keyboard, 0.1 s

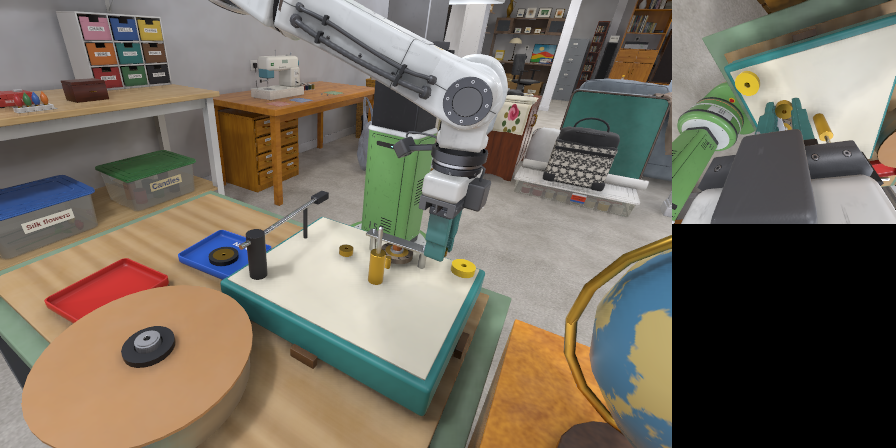R 166 276 451, 0 100 1, -60 0 -80, 23. Base. Camera 1208, 2 47 88, 100 -4 0

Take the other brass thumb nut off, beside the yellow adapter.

> d2 f14 s6 e1 x23
